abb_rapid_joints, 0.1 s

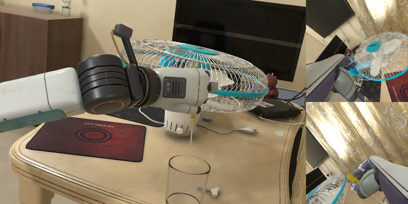R joints 22 51 13 80 98 -37 27, 635 -496 242, 64 74 -22, 77 -63 12, 13, tips 16 34 121, 24 62 123, 7 62 122, -8 29 64, -17 31 56. L joints 121 12 -88 81 -104 87 -111, 604 -63 382, 0 0 -100, -100 0 0, 93, tips 15 10 122, 21 -103 119, 4 -105 123, -13 -106 119, -28 -102 98. Torso joints 289. Camera 267 -1095 402, 41 86 -29, 91 -40 12
T_ROB_R: MoveAbsJ [22.4,51.2,13.1,80.4,98.2,-37.2,27.2], vmax, fine, tool0;
T_ROB_R: g_MoveTo 13.0;
T_ROB_R: Set_thumb [15.7,34.4,120.8];
T_ROB_R: Set_index [23.8,62.4,122.6];
T_ROB_R: Set_middle [6.8,62.3,122.3];
T_ROB_R: Set_ring [-8.2,28.9,63.9];
T_ROB_R: Set_little [-17.2,31.4,56.3];
T_ROB_L: MoveAbsJ [120.6,11.9,-87.5,81.4,-103.7,87.5,-110.5], vmax, fine, tool0;
T_ROB_L: g_MoveTo 93.1;
T_ROB_L: Set_thumb [15.0,9.7,122.0];
T_ROB_L: Set_index [21.3,-103.4,119.1];
T_ROB_L: Set_middle [4.0,-104.9,122.9];
T_ROB_L: Set_ring [-12.6,-105.6,119.4];
T_ROB_L: Set_little [-28.4,-101.5,98.4];
Set_torso [288.8];

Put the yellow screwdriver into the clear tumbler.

T_ROB_R: MoveAbsJ [22.4,51.2,13.1,80.5,98.2,-37.2,27.2], vmax, fine, tool0;
T_ROB_R: g_MoveTo 0.2;
T_ROB_R: Set_thumb [16.7,47.4,115.9];
T_ROB_R: Set_index [22.5,57.1,120.7];
T_ROB_R: Set_middle [6.4,56.5,119.9];
T_ROB_R: Set_ring [-8.6,29.3,62.7];
T_ROB_R: Set_little [-16.3,30.9,57.6];
